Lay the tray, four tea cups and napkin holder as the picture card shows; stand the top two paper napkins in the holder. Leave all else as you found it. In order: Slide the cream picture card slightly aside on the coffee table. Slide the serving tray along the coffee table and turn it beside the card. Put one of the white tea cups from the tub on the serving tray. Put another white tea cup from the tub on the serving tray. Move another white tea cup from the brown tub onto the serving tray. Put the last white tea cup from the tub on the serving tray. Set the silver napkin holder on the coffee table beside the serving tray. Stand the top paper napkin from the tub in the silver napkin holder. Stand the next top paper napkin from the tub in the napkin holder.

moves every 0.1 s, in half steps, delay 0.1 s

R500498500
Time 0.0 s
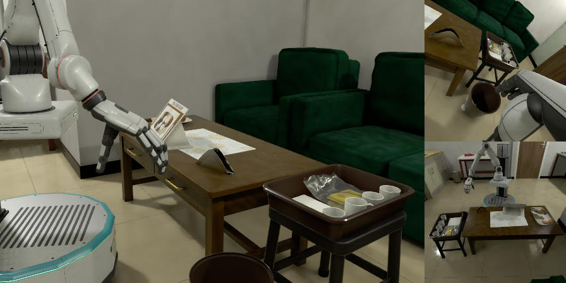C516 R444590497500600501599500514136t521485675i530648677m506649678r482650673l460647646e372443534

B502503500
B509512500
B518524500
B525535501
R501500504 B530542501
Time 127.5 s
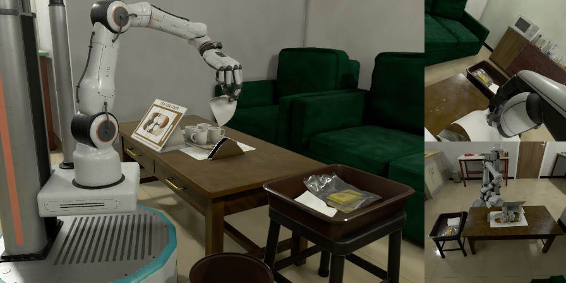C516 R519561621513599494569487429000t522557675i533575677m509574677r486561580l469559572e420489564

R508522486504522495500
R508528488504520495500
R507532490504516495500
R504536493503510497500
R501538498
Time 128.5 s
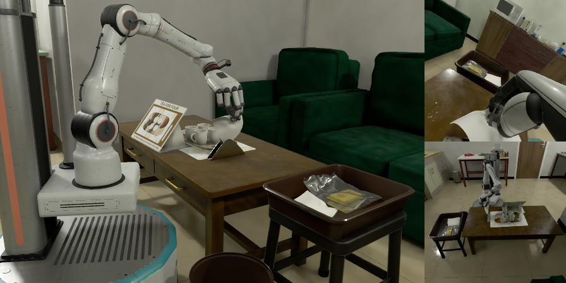C516 R521581618517598495552487416000t522557675i533575677m509574677r486561580l469559572e426492570

R486542519504500501500
R484540520
R486540519501500502500
R486538519503500503500
R487534517
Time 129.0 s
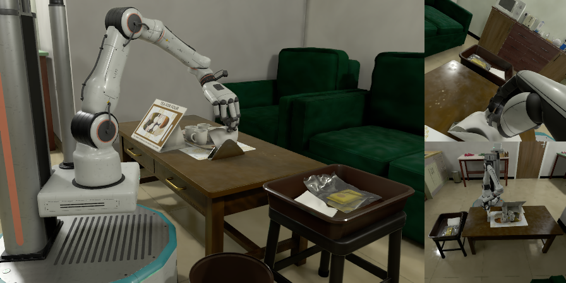C516 R518593623516599496552488416000t522557675i533575677m509574677r486561580l469559572e428494575

R493518509
R498506501
hold
hold
hold
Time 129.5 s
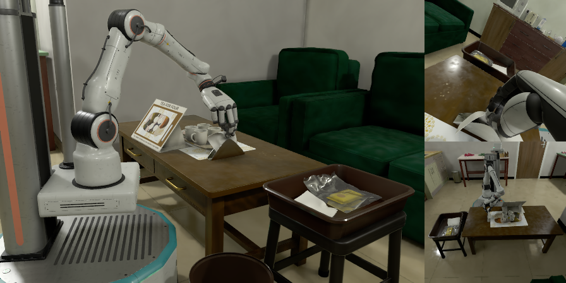C516 R516598625515599497552489415000t522557675i533575677m509574677r486561580l469559572e429495577

hold
hold
R499498498
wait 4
R502500494504500501500
R504500493507500504500t500503499i500500499m500501499r500499502l501499502
Rt499493500i500509500m500510500r500499505l501497508
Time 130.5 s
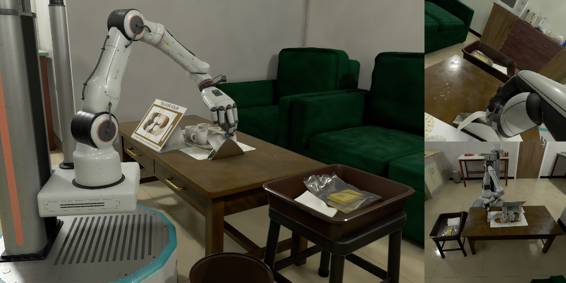C516 R516598625515599498552490415000t522557675i533575677m509574677r486561580l469559572e429495577

Rt499485501i500515501m500516501r500499509l501498506
R499496498r500498506l501498509
R501490498t500491501m500507501r500499503
R501474498r500500503
R501456496499498502500r500500503
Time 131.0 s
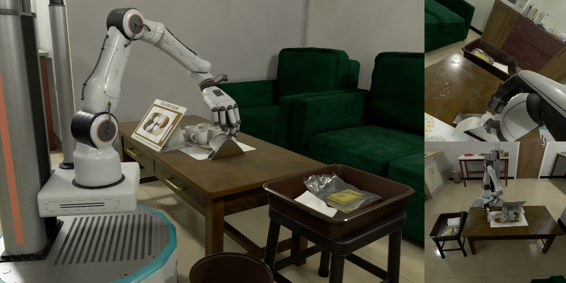C516 R517597625513599500553493415026t521543676i533590678m509590678r486558589l470555583e428494576

R507442491498494508500r500500503
R512442487496490513500r500500503
R513452483496488515500r500499502
R511464484496488513500
R507482491
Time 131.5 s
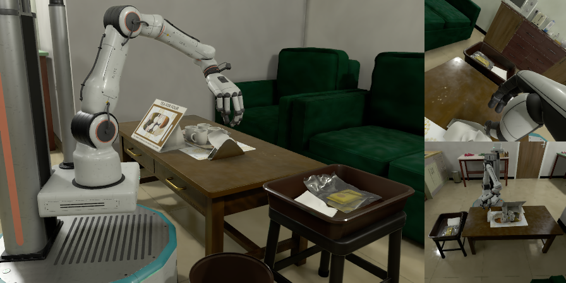C516 R519584622505600499559496419028t521542676i533591678m509591678r486558593l470555585e427492571

R503494497498498501500
hold
hold
hold
hold
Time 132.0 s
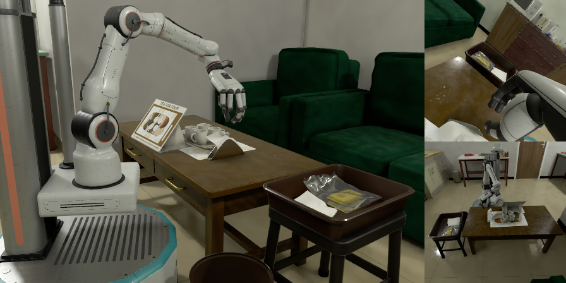C516 R519582621501600497561497421028t521542676i533591678m509591678r486557594l470555585e428493571

R498498499
hold
hold
hold
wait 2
R517506478502494501500t500499500i500501500m500501500
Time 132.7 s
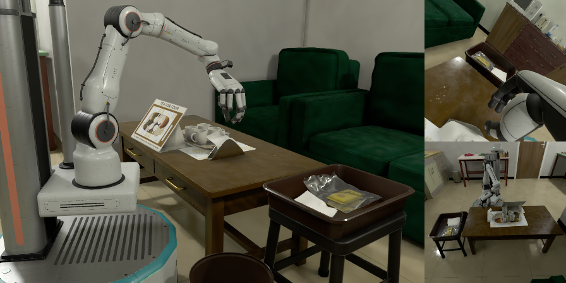C516 R519582621502600497561497421028t521542676i533591678m509591678r486557594l470555585e428492571

R534514451502490501500
R554522426500484500500m500501500
R566526412501480498500
R571530401502480499500
R572530398502480499500
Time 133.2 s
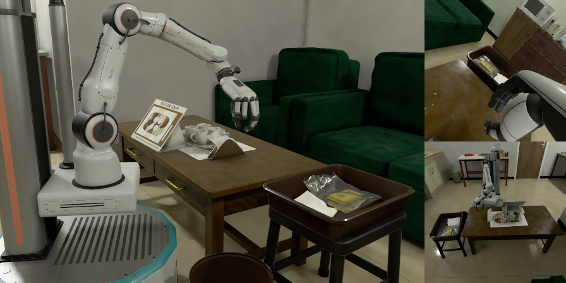C516 R532588604501600498571498430030t521541676i533592678m509592678r486557593l470555585e428491565

R574530398501478498500
R574532398499478496500
R574532398501480496500
R574532398501480498500
R574530398499478498500
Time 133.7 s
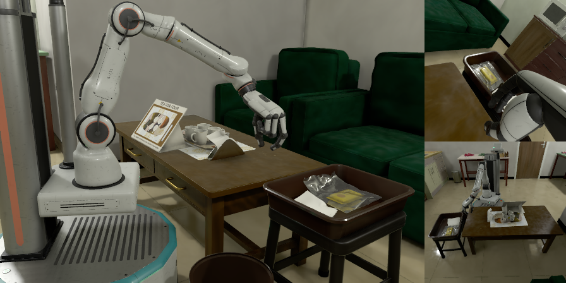C516 R552598577499600500584501446030t521541676i533592678m509592678r486557593l470555585e433491558

R575530396499478496500
R575530396501480496500
R575530396501480496500
R575530396499480496500
R575532396499480496500
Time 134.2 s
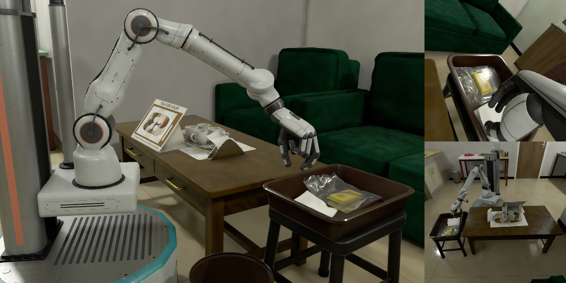C516 R573607550498600500594502465030t521541676i533592678m509592678r486557593l470555585e446496551

R570536403499480496500
R564542412499482498500
R541548441499488498500
R519548470
R507528490
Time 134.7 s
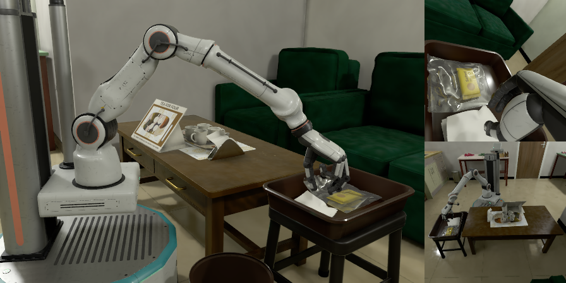C516 R588619530498600500598502480030t521541676i533592678m509592678r486557593l470555585e463507541

R501508496
hold
hold
hold
hold
R499498502
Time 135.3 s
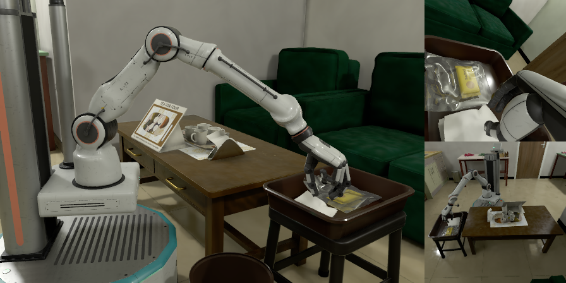C516 R588621529499600500598501480030t521541676i533592678m509592678r486557593l470555585e464509540

hold
hold
R500498500
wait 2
R491514502501500498500t500501500i500499500m500499500
R482532503t501505499i500497499m500497499r500500499l500500499
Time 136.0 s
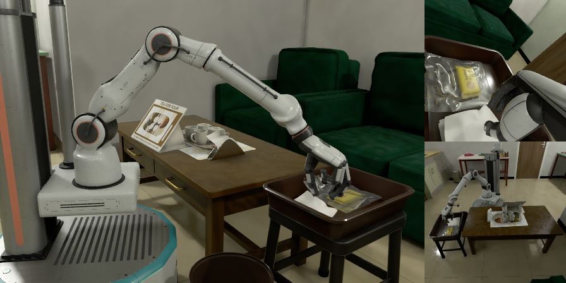C516 R589622529499600500598500480030t521541676i533592678m509592678r486557593l470555585e465509540

R485540502t500501500i500499500m500499500r499500500l501500500
R491532502t500505499i500497499m500498499r500500499l500500499
R496518501t500508498i500496499m500496499r500500496l500500496
Rt500499500i501500500m500499500r500500501l500500501
Rt500501500i500499500m500499500r500500501l501500500
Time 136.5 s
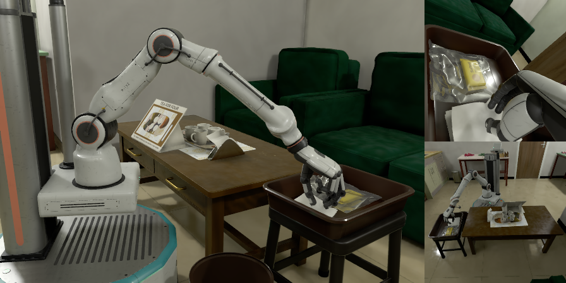C516 R586630529500600500598500480018t522548675i534587677m509588677r486557591l470555582e466510540

Rt500495502i500502501m500502501r500500503l500500502
Rl500500501
hold
R500500500i500501500
R500502500
R498504499
R498502499
R498502499
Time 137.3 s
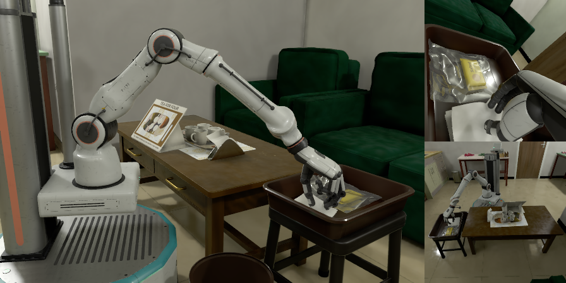C516 R586630529500600500598500480025t521543677i534590678m509589678r486557594l470555585e466510540

hold
R500502500
hold
hold
R498500499
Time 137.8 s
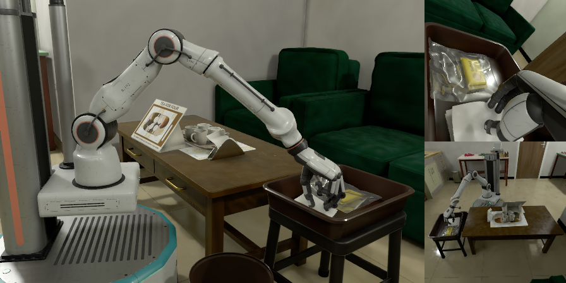C516 R586631529500600500598500480025t521543677i534590678m509589678r486557594l470555585e466510540

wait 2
R500500500
R500502500
hold
R500498500
hold
Rt500501499
R498498499
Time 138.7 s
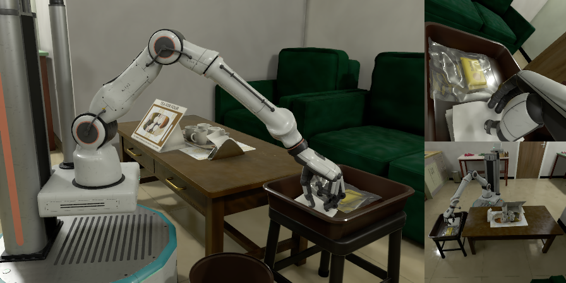C516 R586632529500600500598500480025t522543676i534590678m509589678r486557594l470555585e467511540

hold
hold
Rt500499501
hold
Rt500501500i500498500m500498500
R496500501499500498500t500505500i500495500m500495500
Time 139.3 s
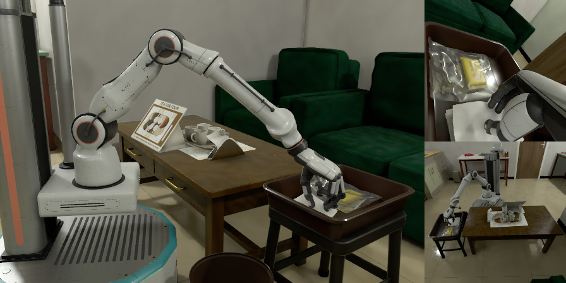C516 R586632529500600500598500480025t521543677i534590678m509589678r486557594l470555585e467510540

R493502502499500496500m500495500
R491504502t500504500i500495500m500495500
R492504500i500499500m500499500
R494504500t500505499i499498499m500498499r500500499l501500499
R493504502t501509497i499495498m500496498r500500496l501501496
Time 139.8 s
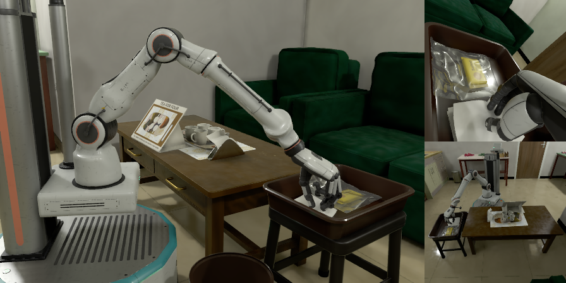C516 R585632530502600500598498480014t522549676i534584678m509584678r486557594l470555585e465509540

R494502500t501512496i499494498m500494497
R496498499m500496498r500500496l501501496
Rt500504499r500500496l501501496
R500496500r500500496
Rr500501496l500501497
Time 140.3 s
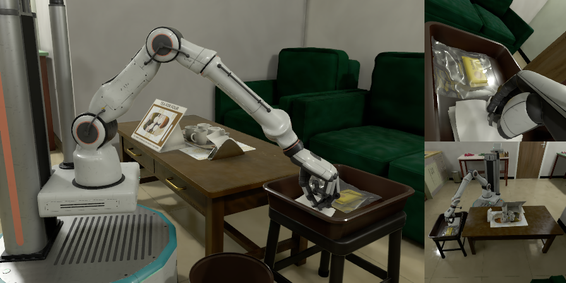C516 R584632530502600500598498480000t522560673i533578676m509578675r486557587l470557578e465509540

Rt500501500i500499500m500499500r500501496l500501497
Rr499501496l500501497
Rr499501496l500501497
Ri500499500m500499500r499501497
Rt500501500r500502498l500501498
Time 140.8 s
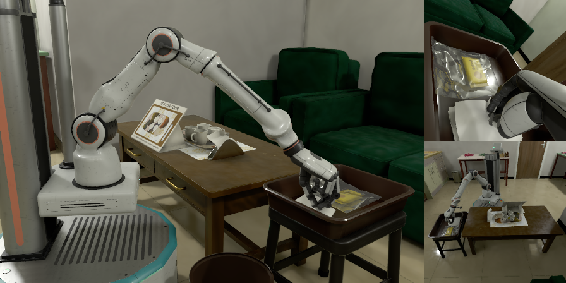C516 R584632530502600500598498480000t522561673i533578676m509577675r486558581l469559573e465509540

Rr500502499
Rt500502500i500498500m500499500r500502499
Rr499502499
Rm500498500
Rt500503499i500498499
hold
Ri499498500m500498500
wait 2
R498492499t500504499i500497499
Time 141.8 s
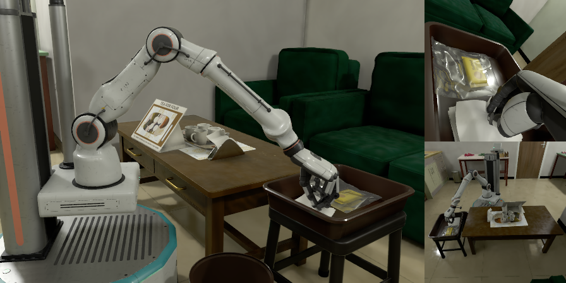C516 R584632530502600500598498480000t522561674i533576677m509575676r485561579l469560572e465509540

R498484499
R500474500m500498499
R500470500
R500466500t499493503i501502501m500501502r500497510l501496509
R498474501t499497503i501498501m500498502r501496515l501496513
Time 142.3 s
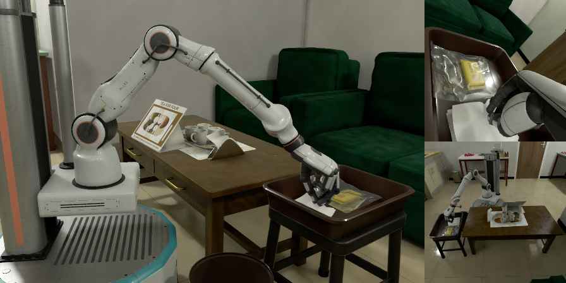C516 R584627530502600500598498480000t522561674i533576677m509575676r485561579l469560572e463507541

hold
Rt500501500i499500500m500499500
Rt501507498i499497499m500497498r500500499l501500499
Rt501511496i499495498m499495497r500500496l501500496
R498494499t501513496i499494498m499494497r500500496
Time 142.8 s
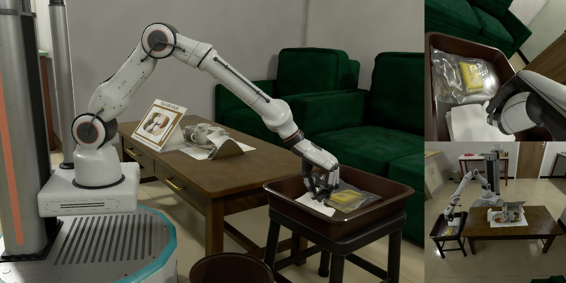C516 R584624530502600500598498480000t521558676i533575678m509574678r486557594l470556584e462506541

R501486498t500504499i500499500m500498499r500500496l501501496
R501478498499500502500t500502500m500498500r500500496l501501496
R498472499r499500496l500501497
R500476500r499501497
R500488500m500498499r499502499
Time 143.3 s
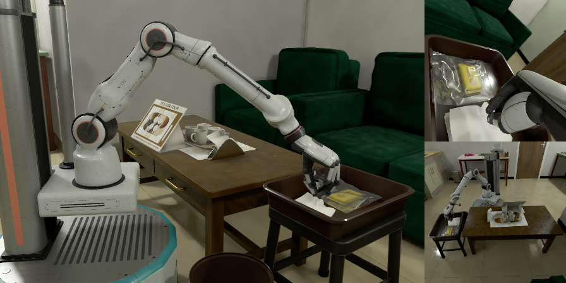C516 R584621530501600500598499480000t521559677i534574678m509573678r486557586l470557578e460505541

Rm500499499r500502501l500500501
Rr500501502
Rl501500502
Rm500498499
Rl501500500
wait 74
R497498503500490500500t500501499i499500500m500500499
